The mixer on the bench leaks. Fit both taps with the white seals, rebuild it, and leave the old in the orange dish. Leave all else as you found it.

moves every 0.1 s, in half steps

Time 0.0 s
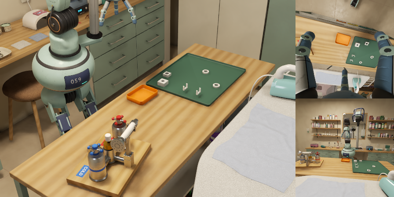C533 R465659655500600500581500559142t500418647i571541647m429541647e394587706

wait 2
R500502500
Re502486500
R500502500e503472497
Re505462497
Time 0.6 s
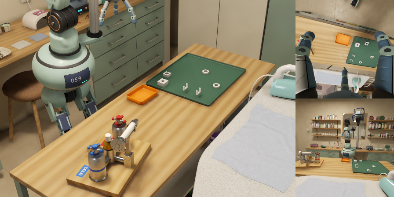C533 R464659655500600500580500559142t500418647i571541647m429541647e394584706

Re507460496
Re507460496
Re507466496
R500500500e505474497
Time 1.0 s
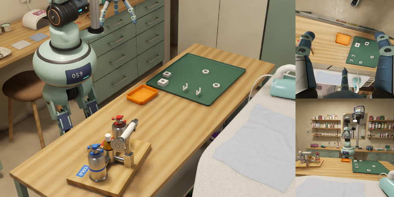C533 R465659655500600500580500559142t500418647i571541647m429541647e396576705

Re503482497
hold
hold
hold
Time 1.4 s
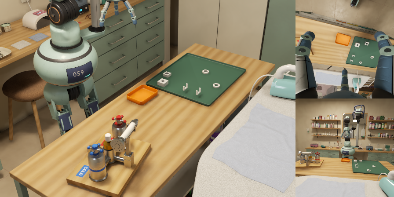C533 R465660655500600500580500559142t500418647i571541647m429541647e397574705

hold
hold
hold
B505502509
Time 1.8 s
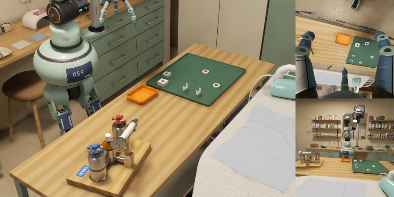C533 R465659655500600500580500559142t500418647i571541647m429541647e396574705

B513507525
B521512541
B528517554
B531519560
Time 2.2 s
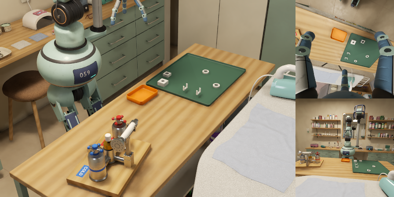C533 R478659659500600500573500568142t500418647i571541647m429541647e405574701

B531519561
B527516554
B521512543
B513507526
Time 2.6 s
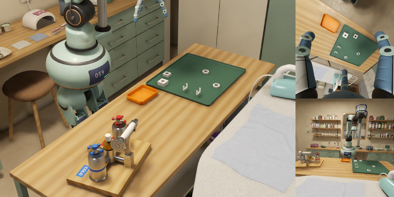C533 R499659669500600500561500579142t500418647i571541647m429541647e419574698

hold
hold
hold
hold
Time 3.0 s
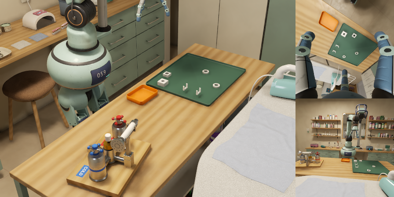C533 R500659670500600500560500580142t500418647i571541647m429541647e420574698

hold
hold
hold
hold
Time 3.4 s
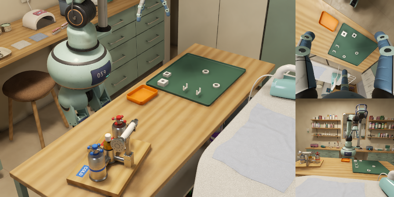C533 R500659670500600500560500580142t500418647i571541647m429541647e420574698

R494506483500504500500t500509500i492495500m508495500
R489512461500510500500t500512500i490494500m510494500
R484520436500516500500t500511500i490495500m510495500
R479526416500520500500t500508499i491495499m509495499
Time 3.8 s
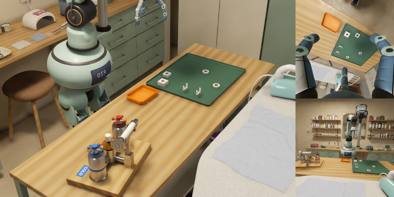C533 R498662662500600500565500576125t500429647i561535647m439535647e422574697

R475530407500522500500t500506500i491495500m509495500
R475530405498522500500t500505500i491494500m509494500
R474530403498524500500t500506500i490494500m510494500
R474530401498524500500t500507500i490494500m510494500
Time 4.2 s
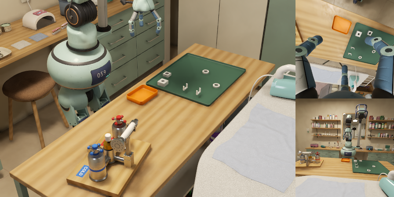C533 R493668641500600501577499563105t500436647i551529647m449529647e429575692

R474532401498524500500t500508500i490495500m510495500
R474532403498522500500t500508500i490494500m510494500
R474530401498522500500t500508500i496498500m504498500
R474530403498524500500t500508500i496497500m504497500
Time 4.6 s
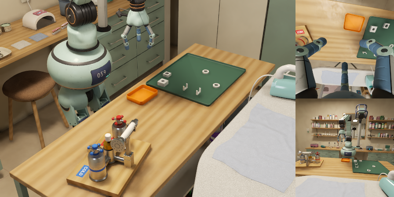C533 R487675620500600501587499549082t500446647i540523647m460523647e436578681

R474532403498524500500t500509500i497498500m503498500
R474532401498524500500t500509500
R474530401498524500500t500512498i483490496m517490496
R474530403498524500500t500504500i499499500m501499500
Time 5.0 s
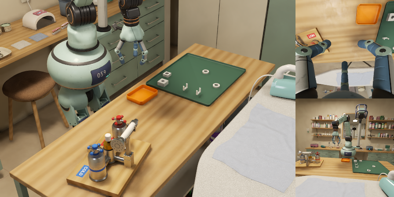C533 R481682598500600501595499532067t500457646i535520646m464520646e441583667

R474532403498524500500i501501500m499501500
R474532403498522500500
R474530403498522500500
R474530401498524500500
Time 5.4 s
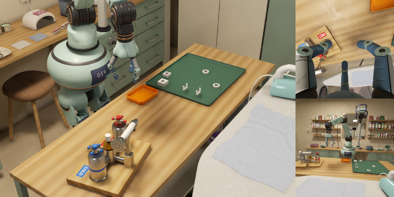C533 R475689577500600501599500515067t500458647i536521646m464521646e443593650

R476530403498524500500
R475532405498524500500
R475530407498522500500
R479526413498520500500
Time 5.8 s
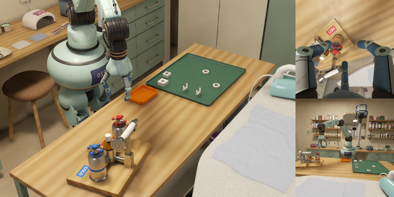C533 R470695556500600501600500497068t500458647i536521646m464521646e443607635

R483522434498516500500
R489514457498510500500
R494506481
hold
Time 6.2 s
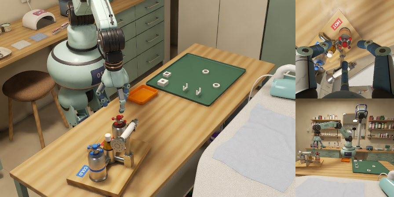C533 R467699546500600500599500489068t500458647i536521646m464521646e443616627

hold
hold
R505506493500506498500
R507516486500510498500
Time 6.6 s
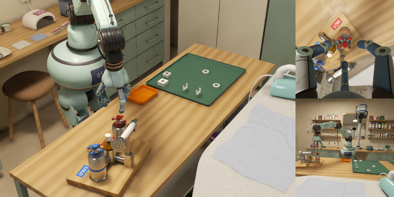C533 R467699546500600500599500489068t500458647i536521646m464521646e443617626

R506534490500508500500
R503548497
R500560500
R500564500
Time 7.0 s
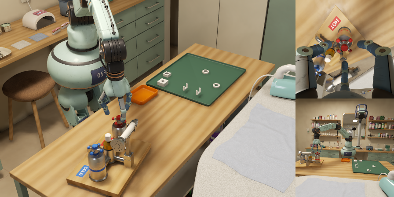C533 R468709544500600500599500484068t500458647i536521646m464521646e444621624

R500566500
R500564500
R500546500
R500532500
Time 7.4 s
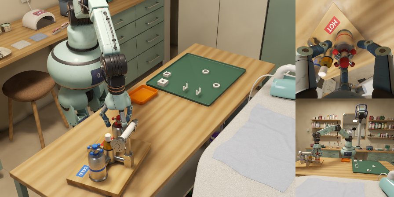C533 R468722544500600500599500484068t500458647i536521646m464521646e445626621

R500516500
hold
hold
Rt500505500i496498500m504498500
hold
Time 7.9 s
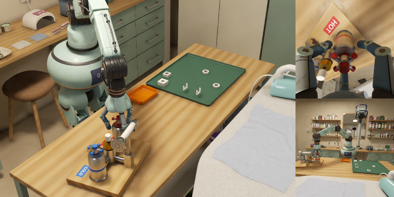C533 R468724544500600500599500484067t500458647i536521646m464521646e445627621

Rt500505500i496498500m504498500
Rt500505500i496497500m504497500
Rt500505500i496497500m504497500
Rt500505500i496497500m504497500
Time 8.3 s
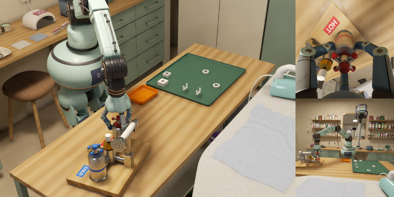C533 R468724544500600500599500484056t500464647i531518647m469518647e445627621

Rt500500499i501500500m504498500
Rt500509497i490494497m509495497
Rt500524490i471483486m528484486
Rt500538482i457475471m541476472
Rt500540479i454474466m544474467
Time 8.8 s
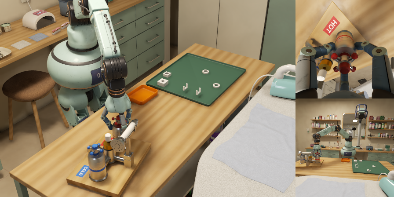C533 R468724544500600500599500484050t500468646i529517646m472516646e445627621

Rm544475467
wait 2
R502492500
R502488500
R502484500
R500480500
R500490500
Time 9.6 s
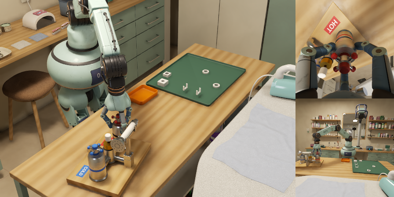C533 R468722544500600500599500484050t500468646i529517646m472516646e445626621

hold
hold
R502506500t500533484i460477474m539478475
R502512500t500524491i470483486m529484486
